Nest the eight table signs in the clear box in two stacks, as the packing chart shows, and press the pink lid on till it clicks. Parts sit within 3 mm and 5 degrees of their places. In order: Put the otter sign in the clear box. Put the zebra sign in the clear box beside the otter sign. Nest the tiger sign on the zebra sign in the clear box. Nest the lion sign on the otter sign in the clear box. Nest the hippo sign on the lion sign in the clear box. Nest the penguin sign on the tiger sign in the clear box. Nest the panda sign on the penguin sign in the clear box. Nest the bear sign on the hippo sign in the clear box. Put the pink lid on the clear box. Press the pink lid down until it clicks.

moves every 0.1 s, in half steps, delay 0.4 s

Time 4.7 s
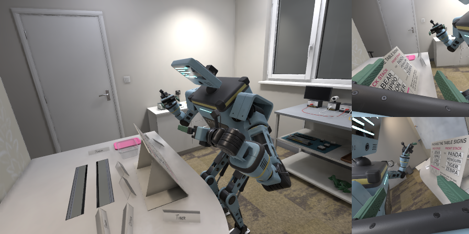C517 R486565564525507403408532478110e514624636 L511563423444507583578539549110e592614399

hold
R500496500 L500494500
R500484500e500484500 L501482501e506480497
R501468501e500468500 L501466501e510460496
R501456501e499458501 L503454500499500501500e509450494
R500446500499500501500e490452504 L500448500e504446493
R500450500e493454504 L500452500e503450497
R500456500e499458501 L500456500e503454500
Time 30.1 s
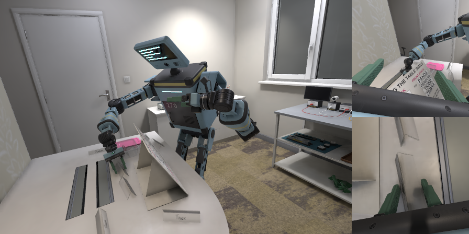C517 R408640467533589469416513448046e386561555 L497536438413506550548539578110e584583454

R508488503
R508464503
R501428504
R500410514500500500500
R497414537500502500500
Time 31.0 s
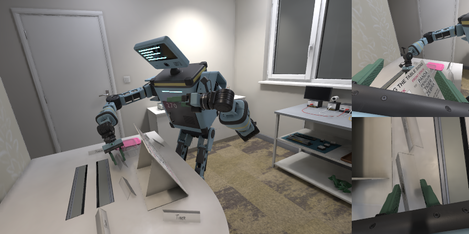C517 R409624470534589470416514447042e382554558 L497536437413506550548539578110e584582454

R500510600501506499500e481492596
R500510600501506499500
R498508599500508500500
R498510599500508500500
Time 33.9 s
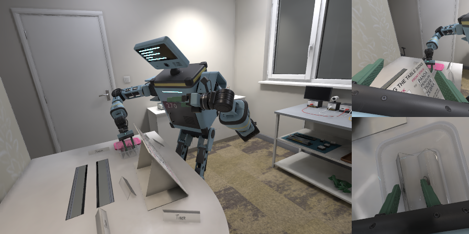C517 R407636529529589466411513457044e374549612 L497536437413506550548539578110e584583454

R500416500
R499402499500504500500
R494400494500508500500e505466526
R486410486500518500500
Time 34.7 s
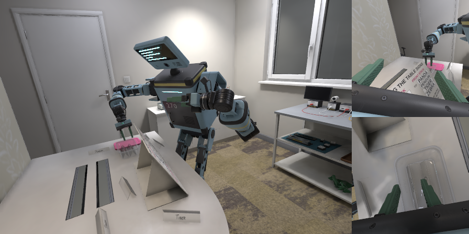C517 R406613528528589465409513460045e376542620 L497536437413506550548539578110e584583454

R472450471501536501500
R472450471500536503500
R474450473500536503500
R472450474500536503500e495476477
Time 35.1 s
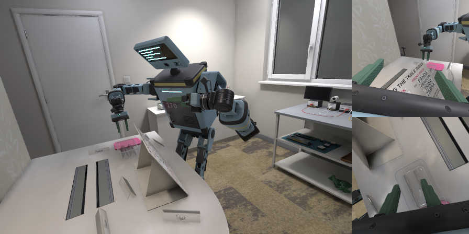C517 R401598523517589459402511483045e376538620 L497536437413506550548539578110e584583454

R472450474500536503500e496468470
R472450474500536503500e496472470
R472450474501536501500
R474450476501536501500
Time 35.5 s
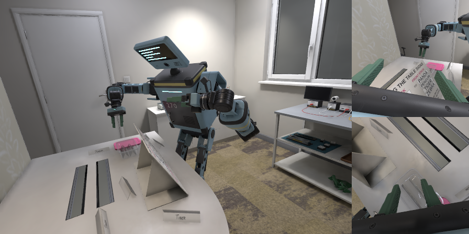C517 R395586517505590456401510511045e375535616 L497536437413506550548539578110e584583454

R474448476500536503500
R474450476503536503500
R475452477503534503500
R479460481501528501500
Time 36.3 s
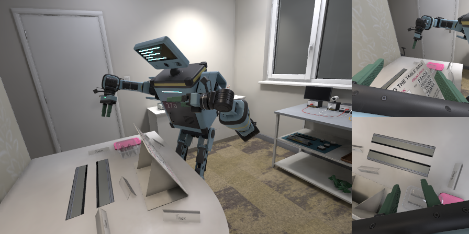C517 R383564506478590462421507561045e374522600 L497536437413506550548539578110e584583454

R500500500
hold
B500501500
B501505502
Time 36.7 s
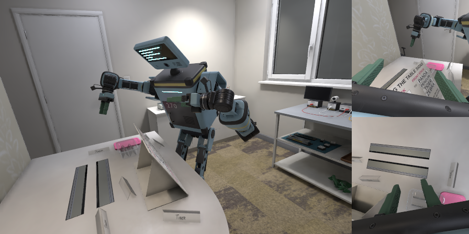C517 R381560504475590464427507568045e374520597 L497536437413506550548539578110e584583454

B502509504
B503513505
B504517507
B505520509
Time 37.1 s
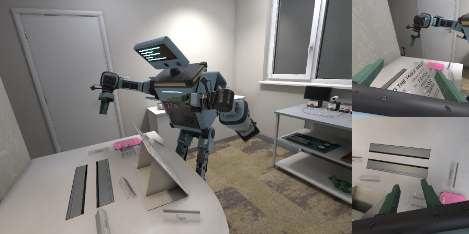C517 R381560504475590464427507568045e374520597 L497536437413507550548539578110e584583454

B505523510
B506526511
B507528512
B507531513
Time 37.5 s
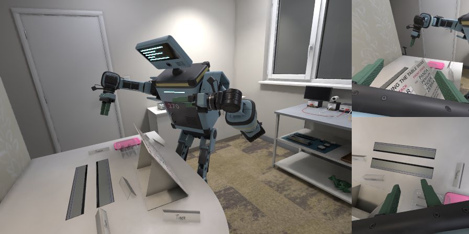C517 R387560496475590463426507567045e377520591 L504536432412507548546539579110e590583450

B508533514
B508535515
B508536515
B509537516
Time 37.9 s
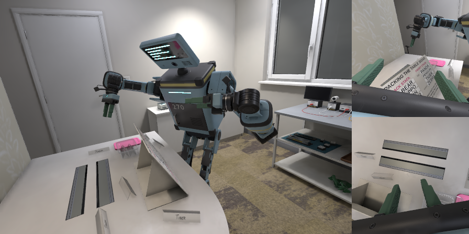C517 R397560482477590463423507564045e384520577 L516536422411506545544539581110e601583444

B509537516
B509538516
B509538516
B509538516
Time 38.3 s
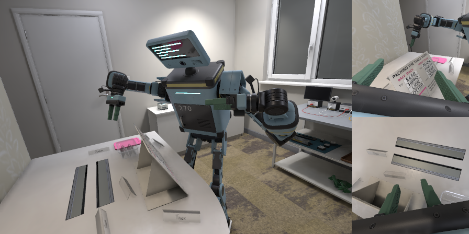C517 R412560465478590462421507560045e394520559 L534536410409506541540539583110e617583436

B508537516
B508535515
B508534514
B508532514
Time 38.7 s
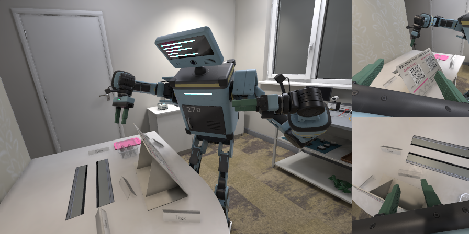C517 R428560446480590461418507556045e406520540 L553536398407506536536539585110e634583428

B507530513
B506527512
B506524510
B505521509
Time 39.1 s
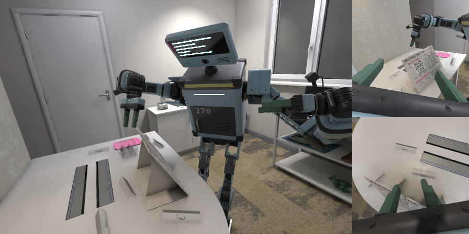C517 R444560430482590460415507553045e418520522 L571536388405506532532539586110e651583421

B504518508
B503515507
B503512505
B502508503
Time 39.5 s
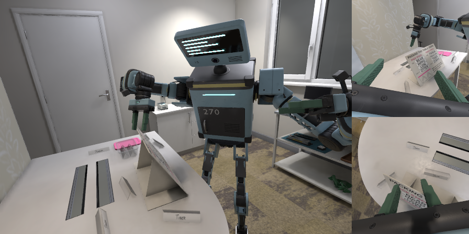C517 R457560419483590459413507550045e428520509 L585536381404506528529539587110e664583417

hold
hold
hold
hold
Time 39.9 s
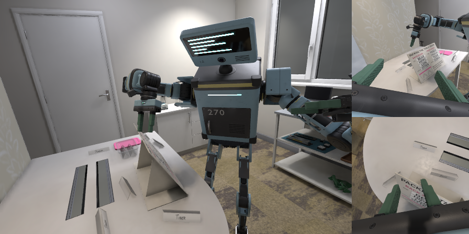C517 R464560413484590459412507548045e433520502 L592536377404506527527539588110e672583415

hold
hold
hold
R500500500500502500500
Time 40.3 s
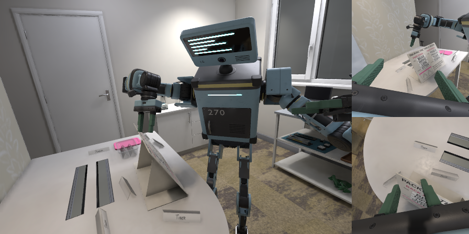C517 R464560413484590459412507548045e434520501 L592536377404507527527539588110e673583414

R507500493500508500500
R516500485501516501500
R524500476501524501500
R532500469500532503500
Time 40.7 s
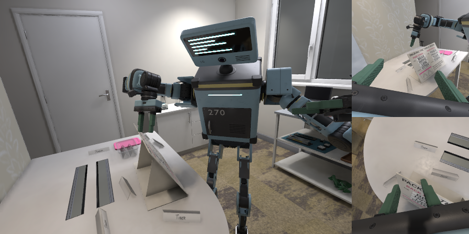C517 R464560413484590459413507548045e434520501 L592536377404506527527539588110e673583414

R533500468501536501500
R533500468501536501500
R533502468501536501500
R536502468501536501500
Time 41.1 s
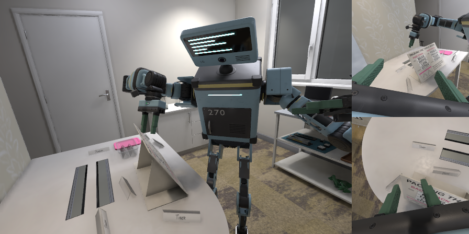C517 R468560409478590462420506560045e436518495 L592536377404506527527539588110e673583414

R536500468501536501500e552478436
R534500469501534501500e550482443
R534498469501534501500
R534500469503536500500
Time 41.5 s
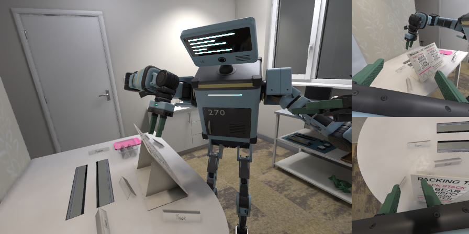C517 R475560401468590471440505580045e444515480 L592536377404507527527539588110e673583414

R536500468501536501500
R536504468501534501500
R537514470503534500500
R536528471503536500500e564506454
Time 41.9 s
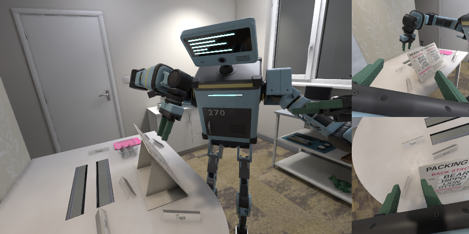C517 R483560395460590482464503593045e455511466 L593536377404506527527539588110e673583414

R534552472501534501500e566510456
R533572474501530501500
R524592482500522500500
R514600489500514500500
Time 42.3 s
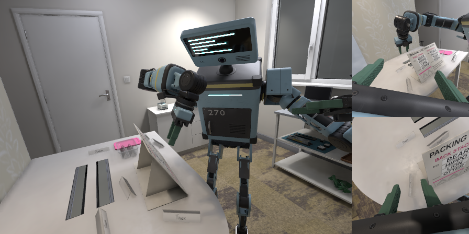C517 R491562388457590495491501600045e469512455 L593536377404506527527539588110e673583414

R506602494
R503602497500502500500
R500602500
R501604501
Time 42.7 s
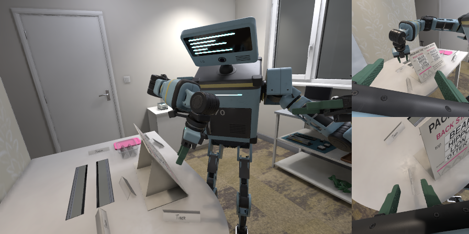C517 R497579383456590505512500599045e481519446 L593536377404506527527539588110e673583414

R501604501
R501598499
R500580500
R501558501
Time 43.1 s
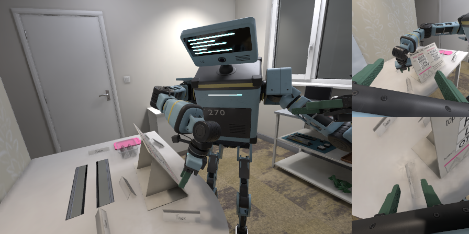C517 R498602382456590506514500599045e483532442 L593536377404506527527539588110e673583414

R500530500
hold
R500500500
hold
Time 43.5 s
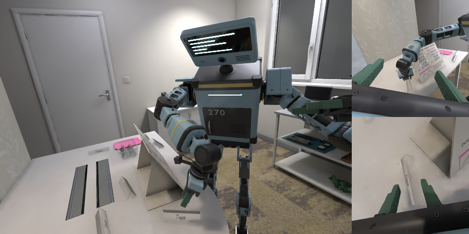C517 R498622382456590506513500599045e486544441 L593536377404506527527539588110e673583414

R497502500500500500506
R492518500
R483540503
R476560504500498497500
R472568502
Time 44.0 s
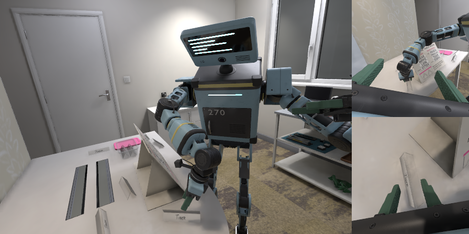C517 R498624382456590506513500599045e486547441 L593536377404506527527539588110e673583414

R479556501
R492538500497500500500
R496516493493500501500
R496502484487500501500
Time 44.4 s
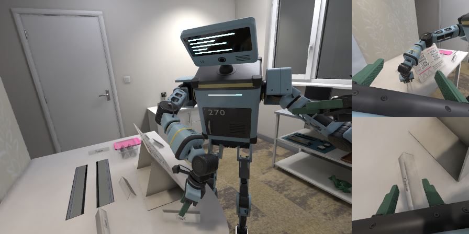C517 R495632383457590506513500599051e486551442 L593536377404506527527539588110e673583414

R495502477484500501500
R495502474484500501500
R495504477486500503500
R495508480489500503500
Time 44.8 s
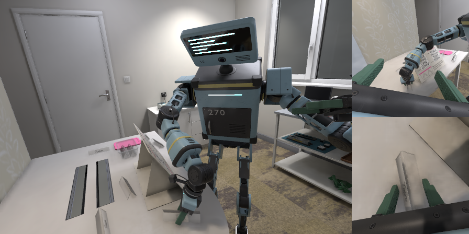C517 R492640382457590504512502599052e486557443 L593536377404506527527539588110e673583414

R495510483490500501500
hold
hold
hold
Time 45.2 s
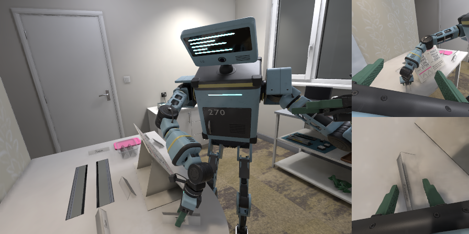C517 R491639379456590496513511599052e485556443 L593536377404506527527539588110e673583414

hold
hold
hold
hold
hold
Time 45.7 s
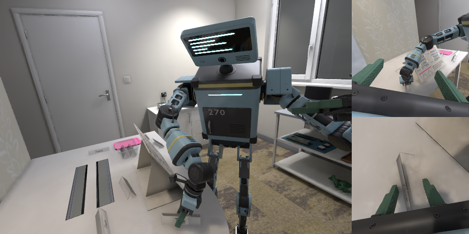C517 R491639378455589495513512598052e486556443 L593535377404506527527539588110e673583414

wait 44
R497506489
R497486489
R496456490494498500497
R499420496
R503400500497494500497
R508400500500482500500
R511412500500472500497
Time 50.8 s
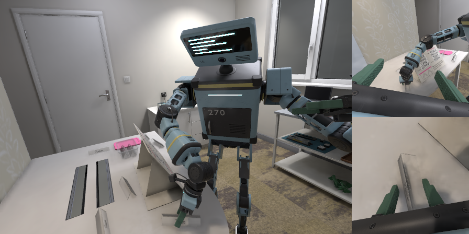C517 R491637377455589493512514598051e485555443 L593536377404506527527539588110e673583414

R517438500500466500500
R517462500500462500497
R518472499500462500500
R520474500500462500497
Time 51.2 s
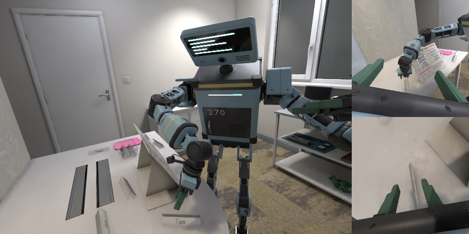C517 R492616377456589488503515599044e478542444 L593536377404506527527539588110e673583414

R520476500500462500500e484472512
R518476499500462500497
R520476500500462500500
R521476502500462500497
